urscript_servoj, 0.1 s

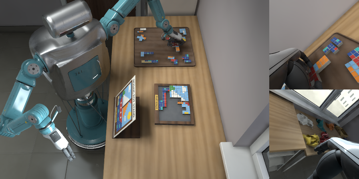R joints 47 56 -13 124 56 -101 36, 474 -329 230, 0 0 -100, 100 0 0, 96, tips 15 -12 123, 21 106 124, 4 106 125. L joints 22 120 -80 109 2 -18 139, 232 667 50, 0 0 -100, -61 -79 0, 25, tips 16 -18 107, 16 -74 108, 6 -44 67. Torso joints 289. Base. Camera 1015 -354 1299, -45 36 -82, 65 76 -2
servoj([0.8286, 0.9735, -0.2272, 2.1729, 0.9799, -1.7713, 0.6229]) # right
rq_move(0) # right
set_thumb([0.015, -0.012, 0.123]) # right
set_index([0.021, 0.106, 0.124]) # right
set_middle([0.004, 0.106, 0.125]) # right
servoj([0.3833, 2.0878, -1.3922, 1.9046, 0.0347, -0.3220, 2.4280]) # left
rq_move(188) # left
set_thumb([0.016, -0.018, 0.107]) # left
set_index([0.016, -0.074, 0.108]) # left
set_middle([0.006, -0.044, 0.067]) # left
set_torso([0.289])
set_base([0.000, 0.000, 0.0000])

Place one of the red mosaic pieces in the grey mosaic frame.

servoj([0.8282, 0.9731, -0.2272, 2.1719, 0.9801, -1.7704, 0.6223]) # right
servoj([0.2623, 2.1235, -1.2311, 2.0933, 0.1423, -0.4906, 2.4048]) # left
rq_move(227) # left
set_thumb([0.017, -0.029, 0.104]) # left
set_index([0.018, -0.062, 0.104]) # left
set_middle([0.006, -0.044, 0.065]) # left
